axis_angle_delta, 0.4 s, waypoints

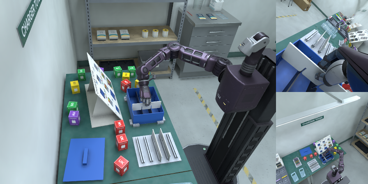R 508 -144 106, -1 8 -100, -2 100 8, 0, tips 13 34 104, 21 45 105, 6 44 104, -8 36 47, -18 35 43. Base. Camera 796 756 998, -19 -74 -65, -98 20 6

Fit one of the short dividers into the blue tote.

position: -0.1 0.0 -1.6; thumb: 0.2 1.4 -0.6; index: -0.2 -0.5 -0.1; middle: -0.1 -0.8 -0.5; ring: 0.0 0.0 0.0; little: 0.0 0.0 0.0
base: 0.0 0.0 0.0
